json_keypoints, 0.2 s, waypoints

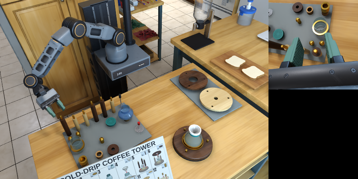R 404 -483 1071, 77 26 -58, 32 -95 0, 45. Base. Camera 1201 -455 1837, -65 32 -69, 50 86 -7
{"arm": {"points": [310.8, -513.9, 1140.4, 393.5, -452.2, 1071.0, 413.9, -513.6, 1071.0]}, "base": [0.0, 0.0, 0.000]}

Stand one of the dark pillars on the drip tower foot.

{"arm": {"points": [312.2, -512.4, 1082.4, 394.9, -450.8, 1013.0, 415.3, -512.1, 1013.0]}, "base": [0.2, 0.0, -0.001]}
